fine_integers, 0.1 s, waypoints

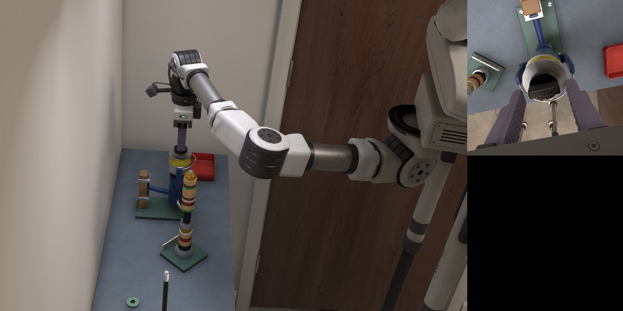R 786 -128 241, 0 1 -100, 18 -98 -1, 47. Camera 544 1287 1189, 6 -82 -56, -98 -14 10
78570,-12831,24053,-31226,-2827,61,4696

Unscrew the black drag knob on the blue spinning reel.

78524,-12834,22532,-31268,-2733,70,4695
